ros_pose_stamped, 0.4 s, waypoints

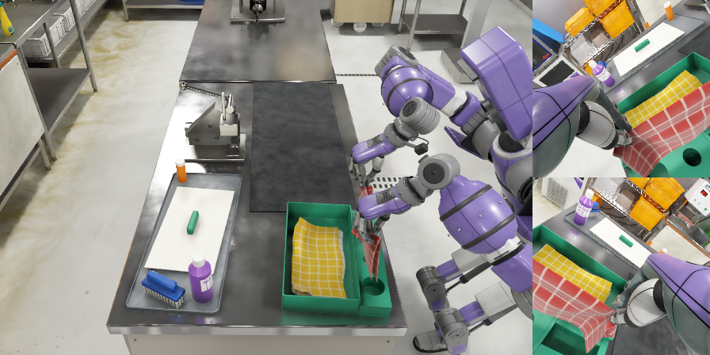R 502 10 205, 0 -1 -100, 98 -21 0, 0, tips 15 36 126, 20 49 125, 3 48 126, -13 47 121. L 539 182 205, 1 0 -100, -98 21 -1, 0, tips 15 -38 126, 22 -51 126, 4 -50 126, -13 -47 122. Base. Camera 874 872 958, -11 -77 -63, -99 13 0
right_pose: {position: {x: 0.5021, y: 0.0100, z: 0.2054}, orientation: {x: 0.779, y: 0.627, z: -0.002, w: 0.001}}
right_gripper: {position: 0.0000}
right_thumb: {thumb_x: 0.0147, thumb_y: 0.0363, thumb_z: 0.1257}
right_index: {index_x: 0.0204, index_y: 0.0491, index_z: 0.1251}
right_middle: {middle_x: 0.0033, middle_y: 0.0482, middle_z: 0.1255}
right_ring: {ring_x: -0.0129, ring_y: 0.0474, ring_z: 0.1212}
left_pose: {position: {x: 0.5393, y: 0.1822, z: 0.2054}, orientation: {x: -0.627, y: 0.779, z: -0.003, w: 0.002}}
left_gripper: {position: 0.0000}
left_thumb: {thumb_x: 0.0151, thumb_y: -0.0378, thumb_z: 0.1257}
left_index: {index_x: 0.0217, index_y: -0.0513, index_z: 0.1259}
left_middle: {middle_x: 0.0043, middle_y: -0.0497, middle_z: 0.1256}
left_ring: {ring_x: -0.0128, ring_y: -0.0466, ring_z: 0.1220}
base: {forward: 0.0000, left: 0.0000, turn_left: 0.000}

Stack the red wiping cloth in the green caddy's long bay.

right_pose: {position: {x: 0.5020, y: 0.0083, z: 0.2055}, orientation: {x: 0.779, y: 0.627, z: -0.001, w: 0.000}}
right_thumb: {thumb_x: 0.0156, thumb_y: 0.0516, thumb_z: 0.1209}
right_index: {index_x: 0.0200, index_y: 0.0445, index_z: 0.1232}
right_middle: {middle_x: 0.0039, middle_y: 0.0448, middle_z: 0.1237}
left_pose: {position: {x: 0.5396, y: 0.1806, z: 0.2055}, orientation: {x: -0.627, y: 0.779, z: -0.001, w: 0.002}}
left_thumb: {thumb_x: 0.0158, thumb_y: -0.0501, thumb_z: 0.1218}
left_index: {index_x: 0.0205, index_y: -0.0431, index_z: 0.1229}
left_middle: {middle_x: 0.0045, middle_y: -0.0475, middle_z: 0.1243}
left_ring: {ring_x: -0.0128, ring_y: -0.0470, ring_z: 0.1219}
base: {forward: -0.0018, left: 0.0025, turn_left: 0.019}
